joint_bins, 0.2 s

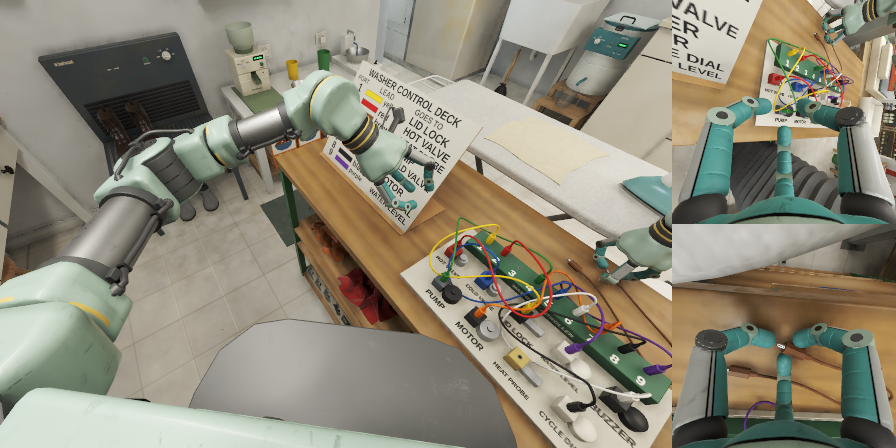R joints 56 60 -55 54 -137 101 -57, 489 -598 821, 0 0 -100, -97 -26 0, 22, tips 0 -19 132, 17 10 133, -17 10 132. L joints 76 20 -70 96 -109 74 -40, 500 -103 1029, 0 -71 -71, 0 -71 71, 34, tips 0 25 147, 22 -12 146, -22 -12 146. Torso joints 375. Base. Camera 102 6 1404, 62 8 -78, 12 -99 0

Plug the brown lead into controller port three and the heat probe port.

128 128 128 128 128 128 128 26 128 130 128 126 127 128 130 127 128 128 128 128 129 127 128 129 61 128 128 128 128 128 128 128 128 128 128 128 128 128
